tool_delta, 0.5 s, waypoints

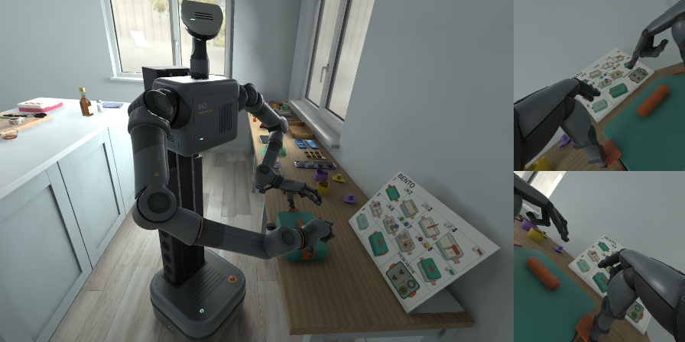R 270 570 639, 51 78 35, 68 -62 38, 78, tips 0 -20 116, 29 104 124, 6 44 75, -13 40 66. L 249 574 826, 57 79 -24, -75 62 25, 96, tips -2 16 117, 29 -106 123, 6 -107 125, -13 -40 66. Base. Camera 669, 4 46 89, 100 -8 0

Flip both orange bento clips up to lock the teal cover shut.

R471489493497503504480t534521510i500500500m500500500r500500500 L469508489504503494500t532491506i500500500m500500500r500500499 B500500499
